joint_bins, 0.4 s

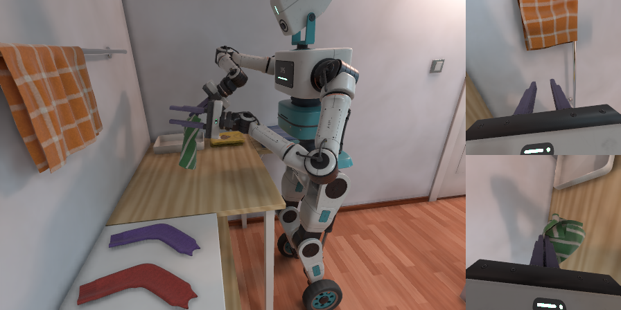R joints 105 19 -105 118 48 -98 18, 529 -88 1068, 79 -22 -58, -59 3 -81, 3. L joints 29 38 -49 122 -39 -49 -16, 593 131 1128, 97 -18 17, -18 0 98, 37. Torso joints 398. Base. Camera 518 985 1322, -13 -91 -40, -98 17 -6

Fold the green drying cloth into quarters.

128 128 128 128 128 128 128 0 128 128 128 128 128 128 128 74 128 128 128 128
